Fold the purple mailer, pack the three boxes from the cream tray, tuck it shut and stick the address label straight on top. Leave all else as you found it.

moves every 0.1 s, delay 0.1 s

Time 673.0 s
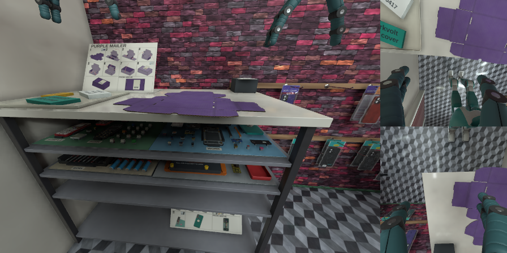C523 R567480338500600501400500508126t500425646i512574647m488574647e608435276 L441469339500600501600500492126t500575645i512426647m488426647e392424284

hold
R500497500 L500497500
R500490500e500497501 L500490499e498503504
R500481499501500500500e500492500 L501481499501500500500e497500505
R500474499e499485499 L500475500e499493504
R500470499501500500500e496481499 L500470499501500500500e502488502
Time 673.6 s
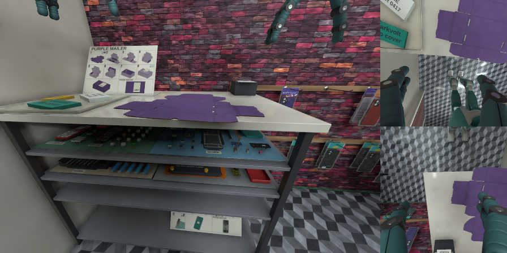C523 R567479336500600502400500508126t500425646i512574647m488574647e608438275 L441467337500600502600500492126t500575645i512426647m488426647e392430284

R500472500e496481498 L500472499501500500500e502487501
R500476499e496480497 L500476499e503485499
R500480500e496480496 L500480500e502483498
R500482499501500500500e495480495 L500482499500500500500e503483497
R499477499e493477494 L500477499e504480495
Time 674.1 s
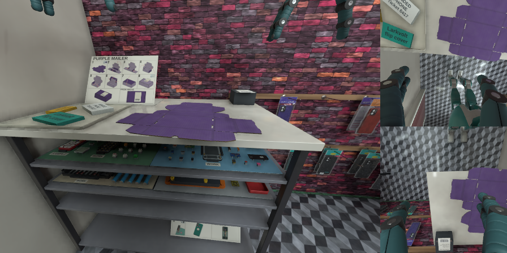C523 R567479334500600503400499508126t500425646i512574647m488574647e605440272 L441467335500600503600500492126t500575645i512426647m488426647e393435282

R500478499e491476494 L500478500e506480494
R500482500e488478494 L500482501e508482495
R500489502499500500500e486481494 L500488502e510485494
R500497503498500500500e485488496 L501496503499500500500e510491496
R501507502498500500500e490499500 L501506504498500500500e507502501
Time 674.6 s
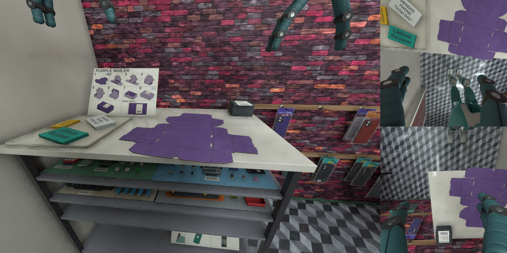C523 R566486333499600502400499508126t500425646i512574647m488574647e599446267 L441474334500600502600500492126t500575645i512426647m488426647e398442277

R501509502498500500500e497505503 L500508503e503506504
L500502501
hold
hold
B501500500
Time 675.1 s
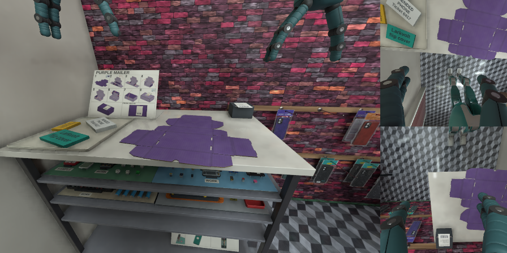C523 R567489334499600500400499508126t500425646i512574647m488574647e598448268 L441477335500600501600500492126t500575645i512426647m488426647e398444278

B507503498
B518508495
B531514491
B542518488
B550522486
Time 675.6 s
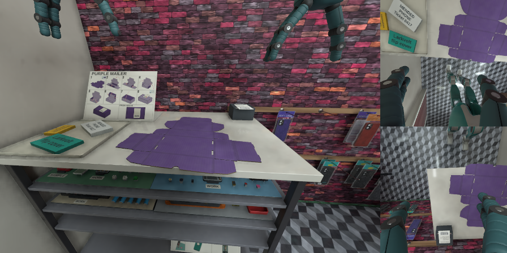C523 R567489334499600501400499508126t500425646i512574647m488574647e598448268 L441477335500600501600500492126t500575645i512426647m488426647e398444279

B555524484
B557525483
B557524484
B554523485
B549521486
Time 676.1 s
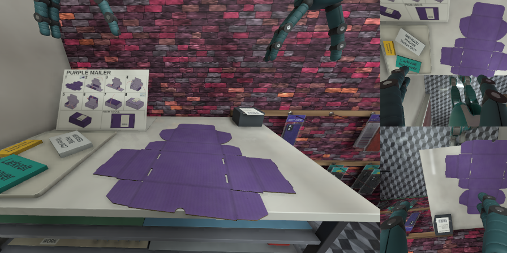C523 R567489334499600500400499508126t500425646i512574647m488574647e598447267 L441477335500600501600500492126t500575645i512426647m488426647e398444278

B541518488
B531513491
B518508495
hold
hold
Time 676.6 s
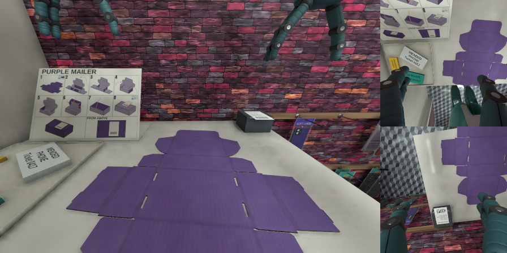C523 R567489334500600500400500508126t500425646i512574647m488574647e598447267 L441477335500600500600500492126t500575645i512426647m488426647e398444278

hold
hold
hold
hold
hold
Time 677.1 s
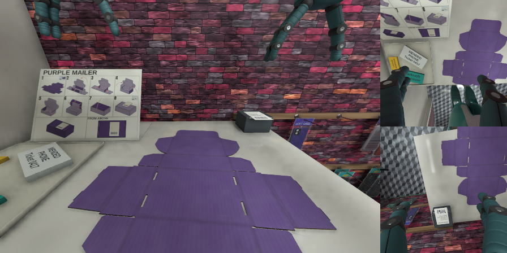C523 R567489334499600500400499508126t500425646i512574647m488574647e598448267 L441477335500600501600500492126t500575645i512426647m488426647e398444278

hold
hold
hold
R497507498503488500500t500505500i500495500m500495500 L502509500500500498500t500495500i500505500m500505500e496500498
R495514495506476500500t500512500i500488500m500488500 L505517498500500496500t500488500i500512500m500512500e493501496
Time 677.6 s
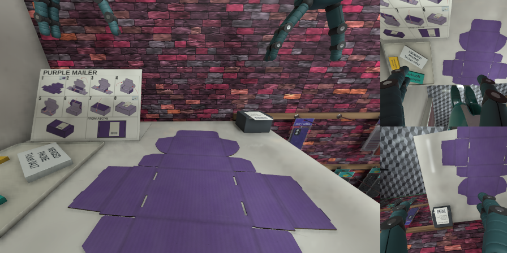C523 R566490334499600502400499501126t500426646i512572647m488572647e599448267 L441478335501600501600499492126t500574646i512427647m488427647e398444278

R494517494507471499500t500511500i500489500m500489500 L506520497500500495500t500488500i500512500m500512500e492505497
R494515495508471500500t500510499i500490499m500490499 L506519497500500495500t500490500i500511500m500511500
R494517495507471500500t500507499i500490499m500490499 L505522498499500495500t500493500i500511500m500511500
R494517495507472500500t500506500i500489500m500489500 L506520499499500495500t500495500i500511500m500511500
R494516495507472500500t500506500i500488500m500488500 L506520499499500495500t500495500i500511500m500511500
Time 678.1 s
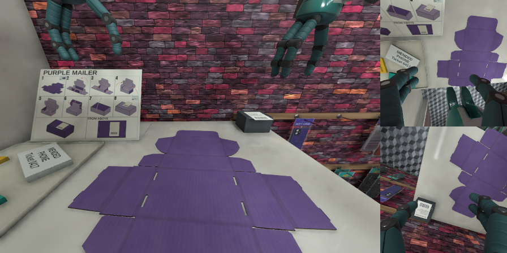C523 R563499331496599515414504450095t500442645i512554646m488554646e608453262 L444489334510599500599490492094t500558646i512447647m488447647e394448277

R495516495507471500500t500507500i500487500m500487500 L506521498500500495500t500494500i500511500m500511500
R494517495507471500500t500507500i500488500m500488500 L506520498500500496500t500492500i500511500m500511500
R494517495507472500500t500508500i500488500m500488500 L506520498500501496500t500491500i500511500m500511500
R494517496507471499500t500509500i500488500m500488500 L506521498500501495500t500491500i500512500m500512500
R495517495507471499500t500509500i500488500m500488500 L505520498499500495500t500491500i500512500m500512500
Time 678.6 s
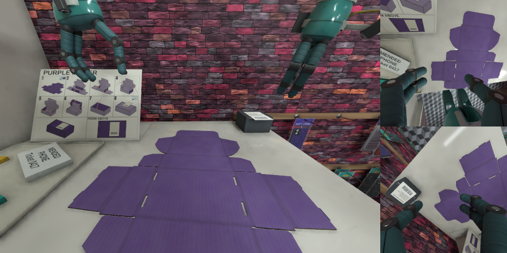C523 R559508329487596523452515414065t500453646i512536647m488536647e614459257 L448501333518598499598482491067t500547646i512463647m488463647e390455276

R494517495507471500500t500509500i500488500m500488500 L505520498499500495500t500492500i500512500m500512500
R495516496507472500500t500511500i500488500m500488500 L506520498500500495500t500491500i500513500m500513500
R495517496507471500500t500512500i500490500m500490500 L506521498500500495500t500489500i500512500m500512500
R494517495507471500500t500512500i500495500m500495500 L506520498500500495500t500488499i500506499m500506499
R494517495507471500500t500512500i500496500m500496500 L506520498499500496500t500487499i500504499m500504499
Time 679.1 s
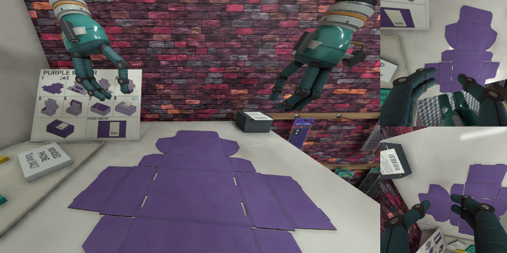C523 R556517326474593525503527404034t500470646i512520647m488520647e618466253 L451512332527596498596473492035t500532646i512480647m488480647e388461275

R495516496508471500500t500506500i500499500m500499500 L506520498499500496500t500487500i500502500m500502500
R495517496508471500500t500505498i500493498m500493498e503509496 L506521499500500495500t500495499i500506499m500506499
R495517496507471500500t500503500i500499500m500499500 L506521498500500495500t500498500i500501500m500501500
R494517496507472499500t500506499i500497499m500497499 L505520498500500495500t500495498i500503499m500503499
R494518496507471499500t500512496i500492497m500492497 L506521498499500495500t500487496i500507497m500507497
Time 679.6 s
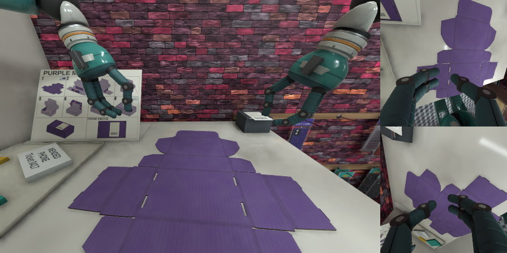C523 R553527324462590521551539423020t500479645i512516646m488516646e619472252 L454524331535594497593465492020t500521645i512484646m488484646e386468275

R494517496507471500500t500500501i500501500m500501500 L506520499500500495500t500499500i500499500m500499500
R495517497507471500500t500498502i500504502m500504502 L506521499500500496500t500503502i500496502m500496502
R494517496508471500500i500506502m500506502 L506521498500500496500i500495502m500495502
R493516496508471500500 L506521498500500495500t500502501
R494516496507471499500 L505520498499500495500i500499500m500499500
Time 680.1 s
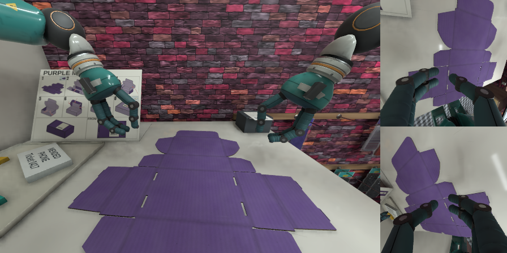C523 R549536322454588511582546466020t500481646i512518646m488518646e617480254 L458535330543590497590457492019t500519645i512483647m488483647e386475274

R494515497507473499500 L505519498499500496500
R496510498504483500500 L504512499500500497500
R499504499502494500500 L501504500
hold
hold
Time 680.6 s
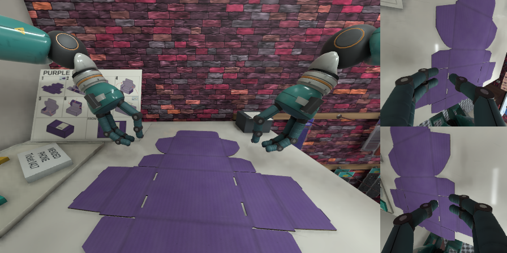C523 R547540321453588505588547492020t500481646i512518646m488518646e615483255 L459540329547588496588453492020t500519645i512482647m488482647e386479274

hold
hold
hold
R499513502 L501513503
R498527504 L502527506
R497534504 L502535507
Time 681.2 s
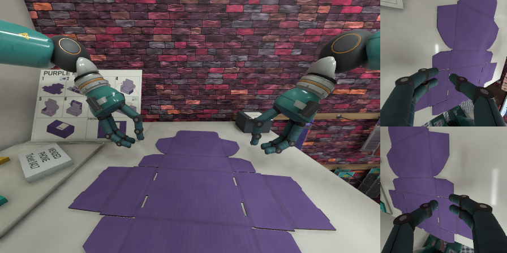C523 R547546322453588504588547492020t500481646i512518646m488518646e614486256 L460546330547588496588453492020t500519645i512482647m488482647e388482275

R498531504 L501531507
R498524503 L502525503
R497517500 L503517501
R495508500 L505508500
R493503500 L507502499
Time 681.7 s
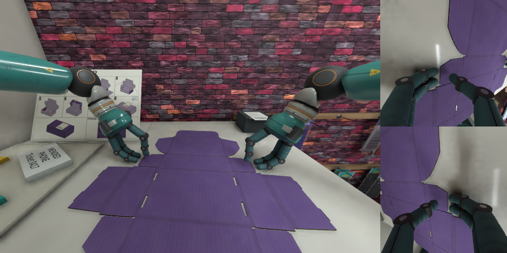C523 R545557323453588505588547492020t500481646i512517646m488517646e611492257 L461557332547588496588453492019t500519645i512483646m488483646e391488276

R491502500 L509501499
R491502500 L508501500
R494502500 L506501500
Ri500501501m500500501
R495503500i500500501m500500501
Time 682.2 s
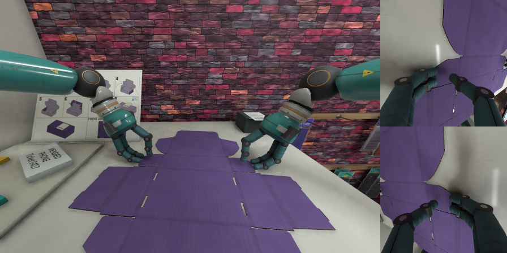C523 R543556323454589505588546491021t500481646i512519646m488519646e610492258 L463557332546589496588454492021t500519645i512481646m488481646e392488277

hold
R497503501m500499501 L505502500
R503503504i500499501 L511501504
R511502508 L518501509m500502500
R517502512m500500501 L523502512i500503500m500503500
R518502512 L524502511m500504500
